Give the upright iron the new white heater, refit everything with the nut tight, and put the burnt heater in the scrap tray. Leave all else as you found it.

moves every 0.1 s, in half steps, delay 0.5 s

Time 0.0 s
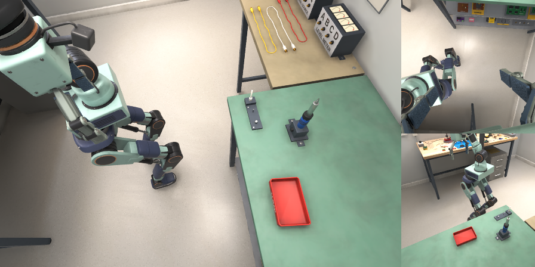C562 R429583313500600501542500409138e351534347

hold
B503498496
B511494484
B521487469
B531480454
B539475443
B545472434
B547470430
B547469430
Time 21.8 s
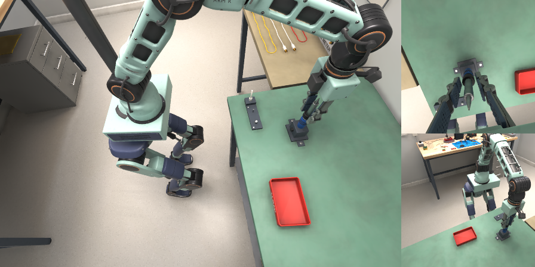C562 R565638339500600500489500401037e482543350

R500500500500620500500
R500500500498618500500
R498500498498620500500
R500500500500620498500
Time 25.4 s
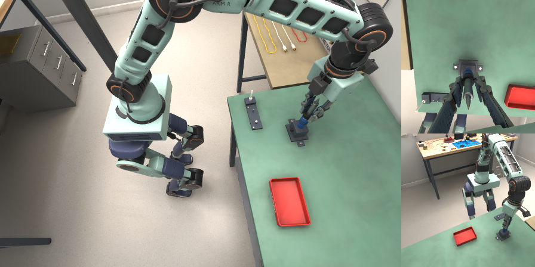C562 R565637339500600500552500414027e481543346

R500502502500380502500
R500502502500380502500
R500502502502380502500
R500502502500380502500
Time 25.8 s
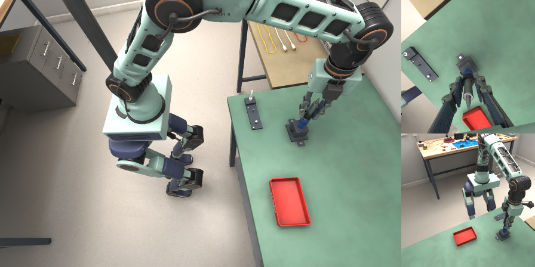C562 R565637339500600500599500487027e481544340

R500502502500380502500
R502502502500392502500
R502502502500434502500
hold
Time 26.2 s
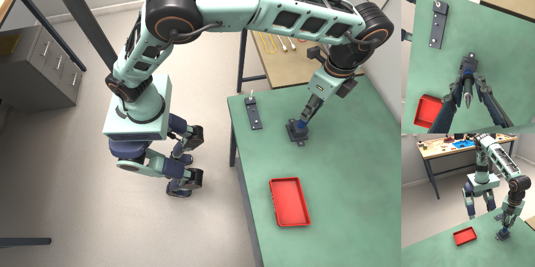C562 R565637339501600500572500570027e480545335

hold
R500502502500500500510
hold
hold
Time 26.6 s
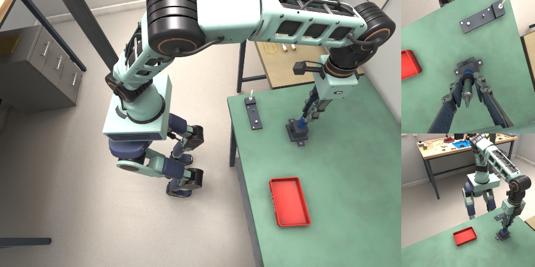C562 R565637339500600500496500600027e480548328

hold
hold
hold
hold
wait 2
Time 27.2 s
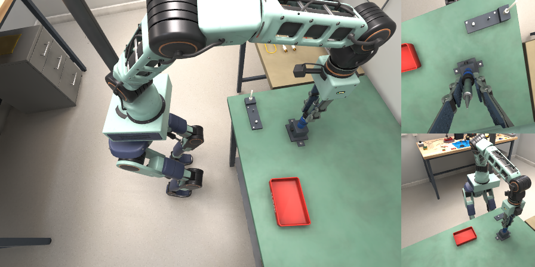C562 R565637339500600500494500600027e480548328

hold
hold
hold
hold
R500500498
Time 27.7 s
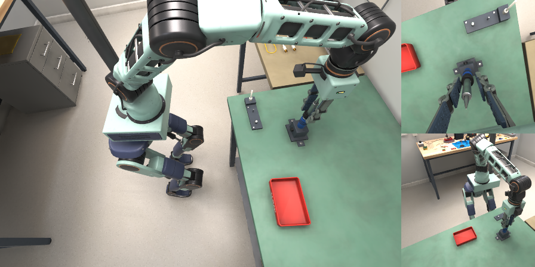C562 R565637339500600500494500600037e480549328

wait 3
R500498500500542500500e499498504
R500494500500586500500
R500486502500602498500
R500480500500602498500
R500476500500602500500
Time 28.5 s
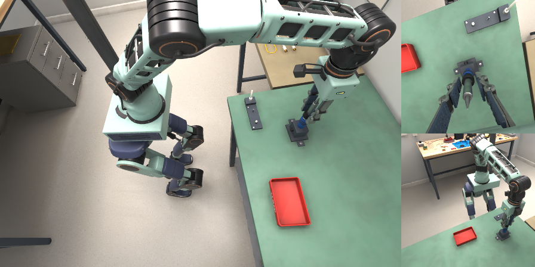C562 R565637339500600500494500600037e480549328

R500472498500602500489
R500470500500602500500
R500468500500602500500
R500470500498604500500
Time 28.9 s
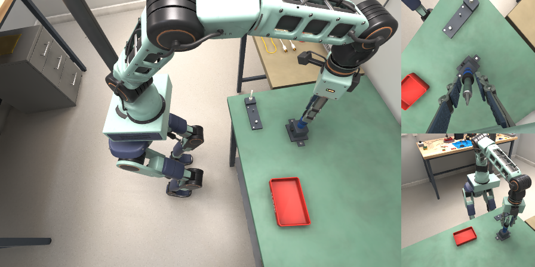C562 R565635339500600500560500580037e480546332

R500470500498604500500
R500470500500602500500
R500470500500602500500
R500474500500602500500
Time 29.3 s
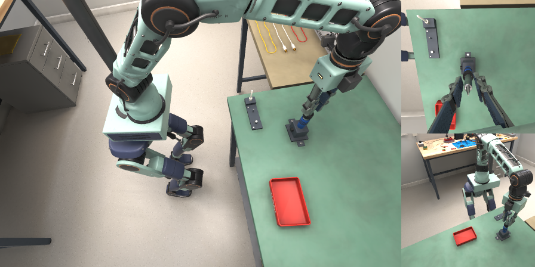C562 R565629339500600500597500526026e479544337

R500480500500602500500
R500488500500602500500
R500492500500594500500
R500496500500560500500
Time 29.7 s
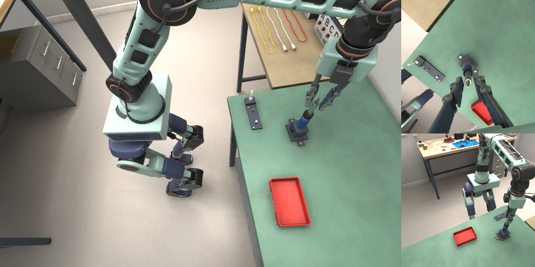C562 R565623339500600500587500451026e478542342

hold
hold
R500500500498500500500
hold
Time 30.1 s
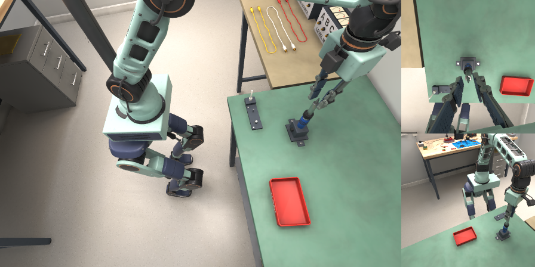C562 R565619339500600500521500402026e478540348

hold
R500502500500500500493
R500506500
R500506500
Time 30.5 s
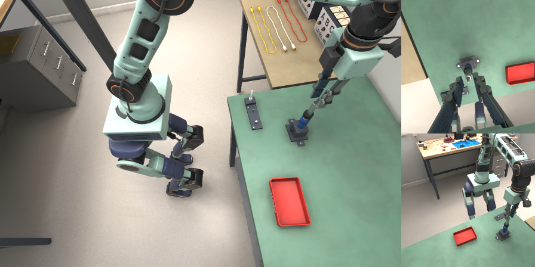C562 R565619339500600500512500401026e478540348

R500504500
hold
R500500500500500500481
hold
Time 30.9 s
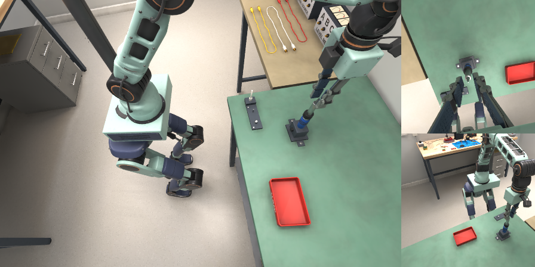C562 R565619339500600500511500401019e479540348

hold
hold
hold
hold
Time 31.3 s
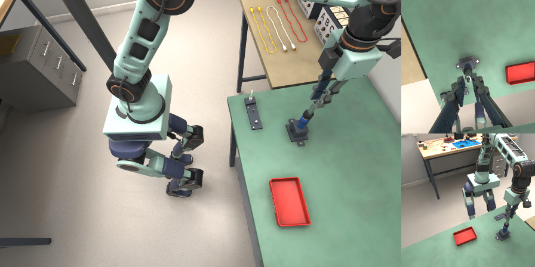C562 R565620339500600500511500401018e479540348

hold
hold
R500490500
R500478500
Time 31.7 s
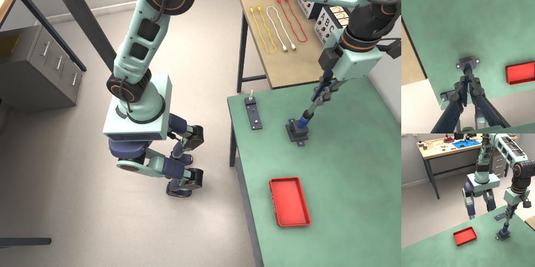C562 R565620339500600500511500401006e479540348

R500458500
R500438502
R500416502
R494408503
R467422509
R438444519
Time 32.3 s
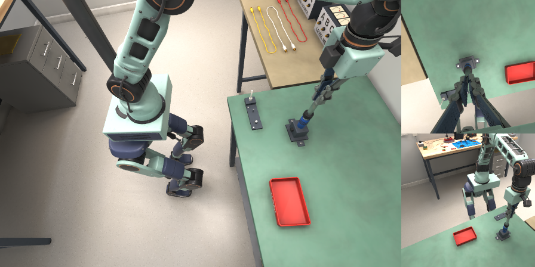C562 R565616339500600500511500401006e478540348

R415470527
R405492530
R406514532
R413532529
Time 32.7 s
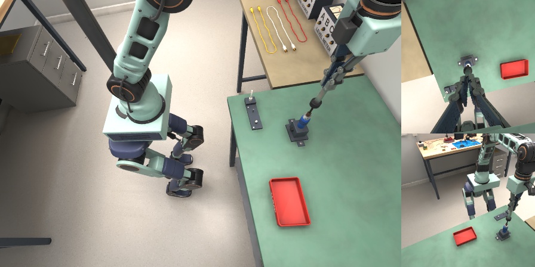C562 R564599340500600500511500401006e476538350

R429556523
R446578518
R469594511
R485600506
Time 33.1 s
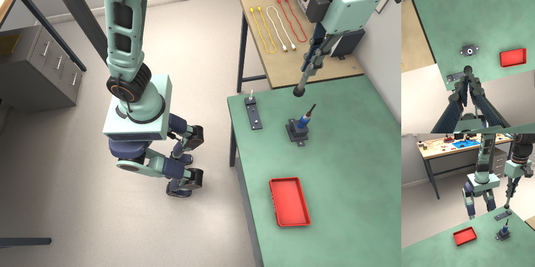C562 R548594344501600499511499401006e461530353

R494600501502498500500
R498598500
R500586500
R500570500
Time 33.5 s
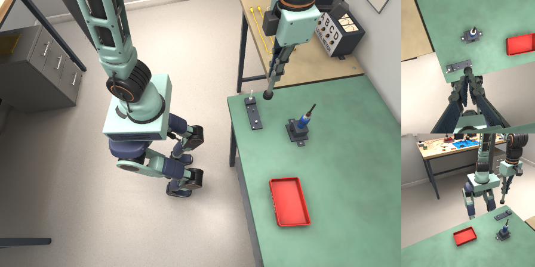C562 R532605349500600499511499401006e445525358

R500548500
R500528500
R500512500
R500502500
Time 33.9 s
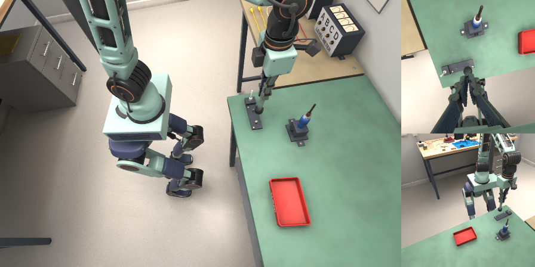C562 R530630350500600500512500401006e450526356

hold
hold
hold
R500502500
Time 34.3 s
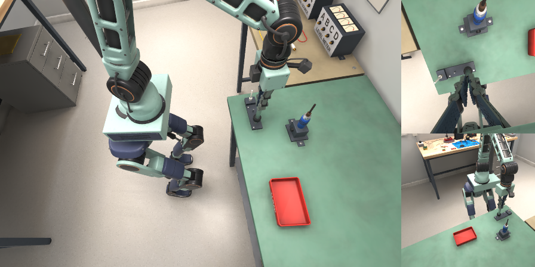C562 R530639350500600500512500401006e453527356

R500508500
R500512500
R500510500
R500510500
R500510500
R500510500
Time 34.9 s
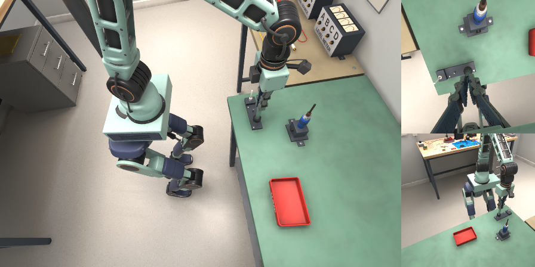C562 R530639350500600500512500401006e453527356

R498510500
R498510500e505502491
R500510500
R502510498
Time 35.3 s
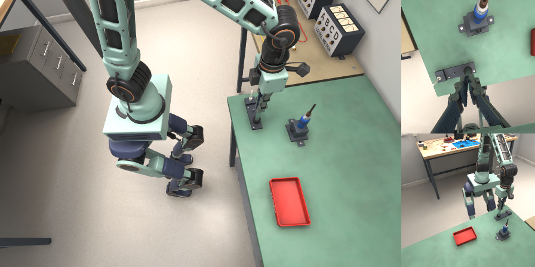C562 R530642350500600500512500401006e455528355

R500510500
R500510500
R500510500
R500508500
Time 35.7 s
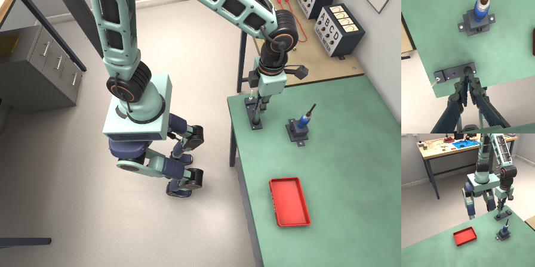C562 R530644350500600500512500401006e455528354

hold
hold
R500500500500500500518
hold
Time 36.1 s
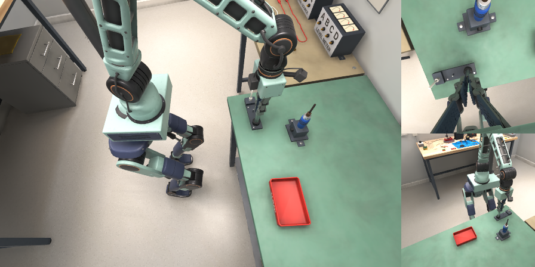C562 R530647350500600500512500401006e457529354

hold
hold
hold
hold
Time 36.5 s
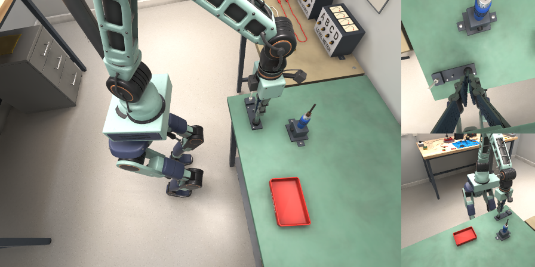C562 R530647350500600500512500401006e457529354

R500490500
R500476500
R500456500500500500503
R502436500
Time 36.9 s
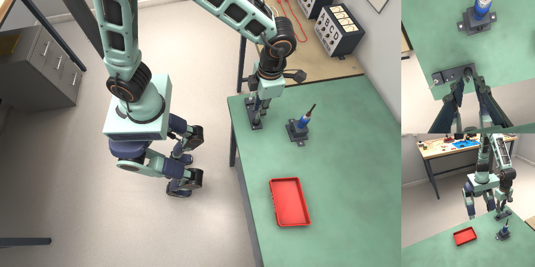C562 R530647350500600500512500401024e457529354

R508416497
R517404493
R536408487
R558424481
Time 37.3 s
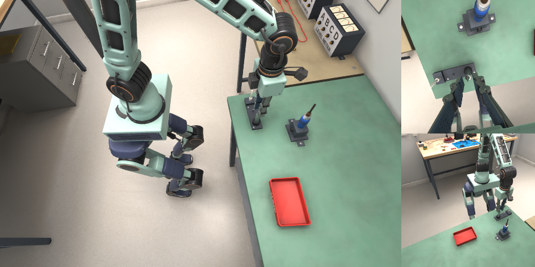C562 R530644350500600500512500401024e456528354

R581452474
R597476470
R604496467
R598512467
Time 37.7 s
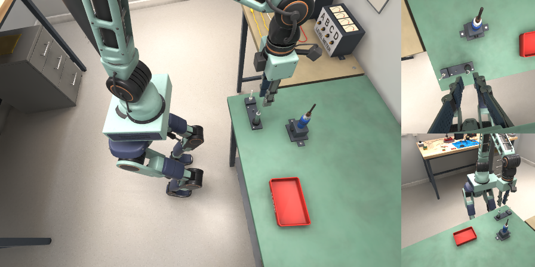C562 R533625349500600500512500401027e450526356

R575544475
R550574485
R525584492
R508576497
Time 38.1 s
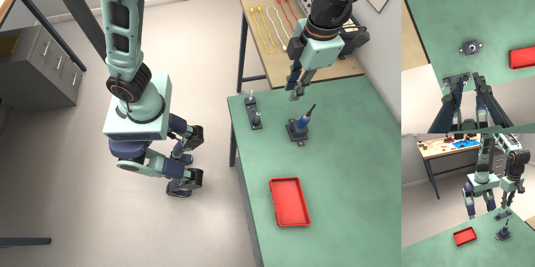C562 R553615343499600501512501401027e467533351

R500552500
R500530500
R500514500
hold
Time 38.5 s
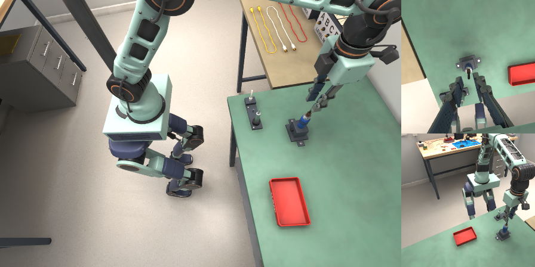C562 R565628339499600501512501401027e480541347

hold
R500500500500500500473
hold
hold
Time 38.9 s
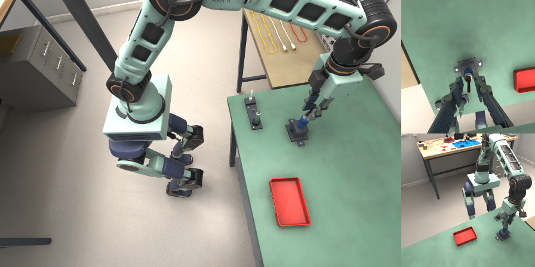C562 R565636339500600500512500401027e481542347

hold
hold
hold
hold
hold
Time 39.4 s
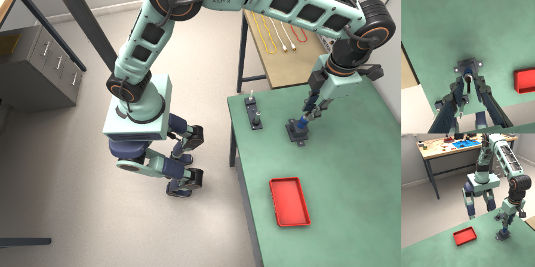C562 R565636339500600500512500401021e481542347

R500496502
R500492502
R500486502
R500480502
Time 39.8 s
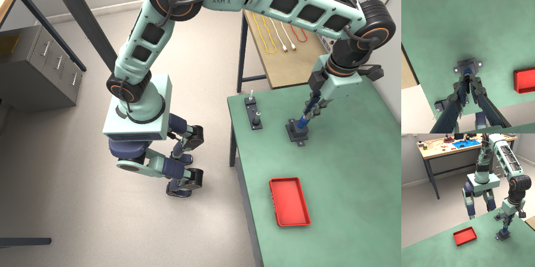C562 R565636339500600500512500401011e481543347

R500470502
R500458500
R496456488501490494500
R492458471501480490500
R479470442504474485500
R472490417506472483500
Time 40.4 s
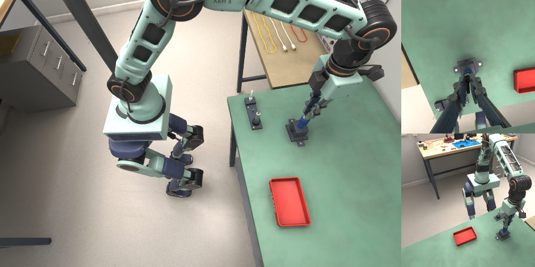C562 R565634339500600500512500401011e481542347

R467504402506470483500
R465504402506470483500
R465504402508470485500
R468504404508468485500
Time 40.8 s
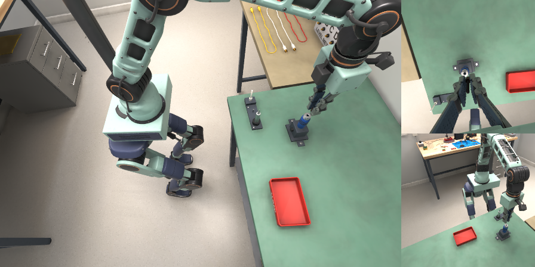C562 R564626335505600501522500402011e476539346

R468506404508468485500
R468510406508470485500e478522431
R468522408510470486500e484534421
R469538412512470486500
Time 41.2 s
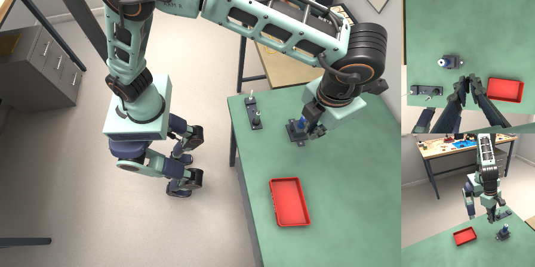C562 R557626314517598508543500410011e466535338

R473558427512470488500
R480574444512470488500
R489578465512470488500
R493568483513470490500
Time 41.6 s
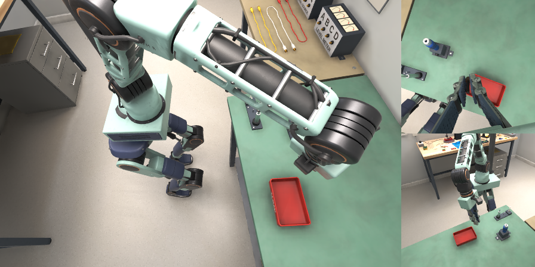C562 R551628293525595520563500422011e461538325

R497548494511476492500
R498530498507484495500
R498512500503492495500
hold
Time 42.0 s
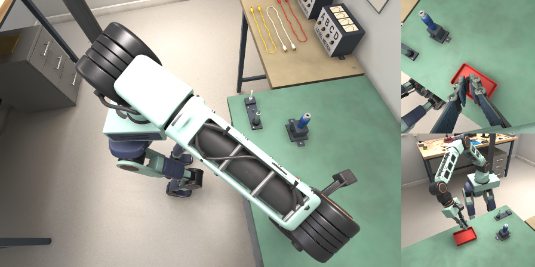C562 R545643278527589538581500441011e461553303

R500500500
hold
R502502500
R502510500
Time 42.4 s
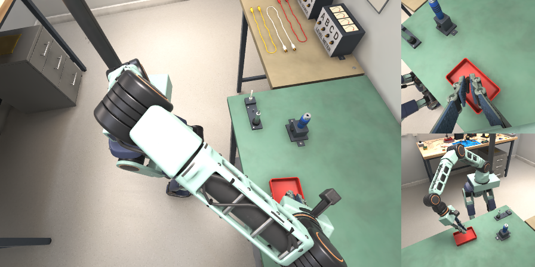C562 R545650277525585546588500452011e463561297

R502522498
R500540498
R500552498500498500500
R500546500
R502530500
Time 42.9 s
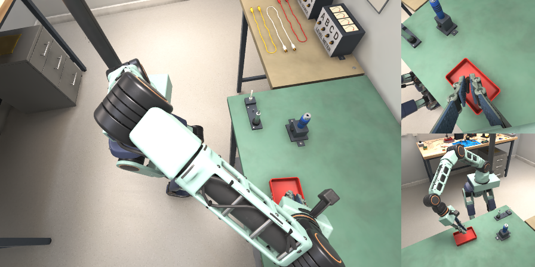C562 R545651277526585546588500452011e462562296

R500514500
hold
hold
hold
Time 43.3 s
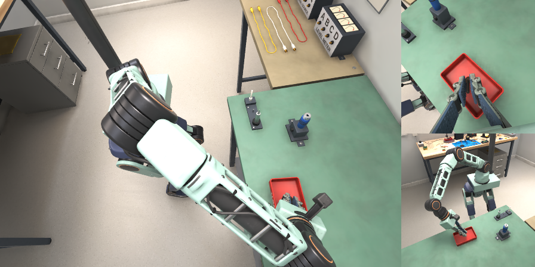C562 R545660276525585547588500453011e464567294

R500498500500500500510
hold
R500500500
hold
hold
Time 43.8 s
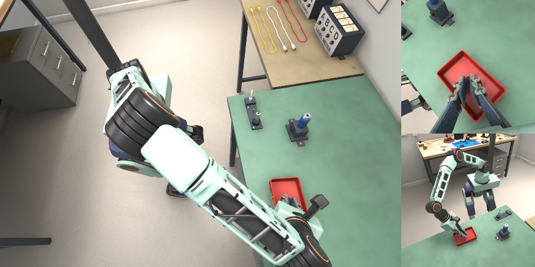C562 R545662276525585547588500453011e464567293

hold
R500490500
R500476500
R500454500498504502500
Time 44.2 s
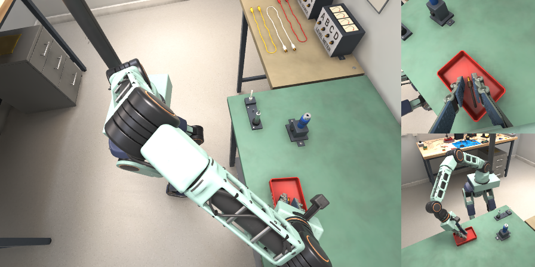C562 R545662276525585547588500453021e464567293

R500436500496510503500
R501418506493516505500
R498404514489522508500
R495404533487526510500
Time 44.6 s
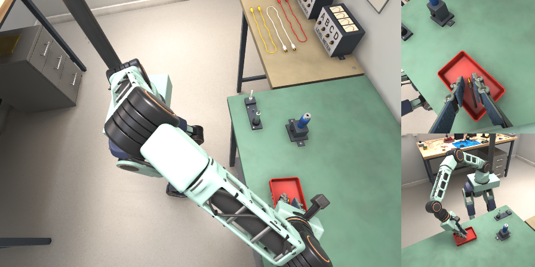C562 R545660276525585547588500453021e464566294

R491414552487526510500
R489436574489526510500
R485456591490526512500
R484476599490526514500
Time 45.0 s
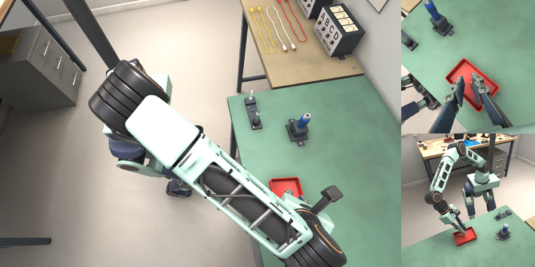C562 R545643278527588539582500443021e461554303

R483490602492526513500
R483498602492526513500
R483498602492526513500
R483500606492526513500
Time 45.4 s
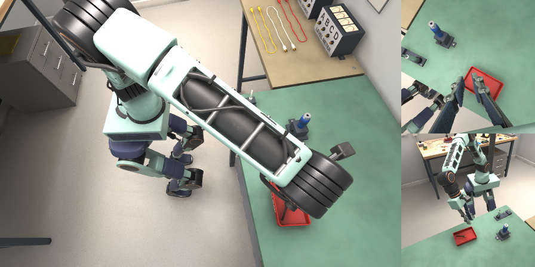C562 R543629290527592527570500429021e456540317

R483500604494526513500
R483500604496526515500
R485500603496526515500
R485500605496526515500
